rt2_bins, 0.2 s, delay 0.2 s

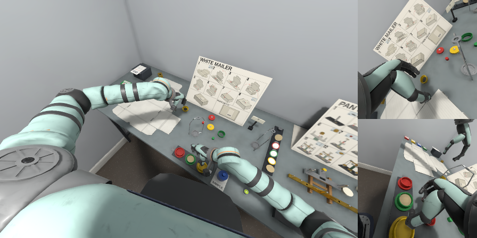R 298 10 59, -17 18 -97, 72 69 0, 30, tips 13 10 91, 13 68 92, 5 36 62. L 506 157 157, 0 0 -100, -89 45 0, 53, tips 13 -6 104, 17 -72 105, 3 -72 105. Base. Head 17 52. Camera 93 24 656, 55 18 -82, 29 -96 -2

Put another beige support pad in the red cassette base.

0 134 92 132 125 123 131 161 128 128 128 128 128 128 128 128 128 128 128 128 128 128 128 87 128 128 128 128 128 128 128 128 128 128 128 128 128 128
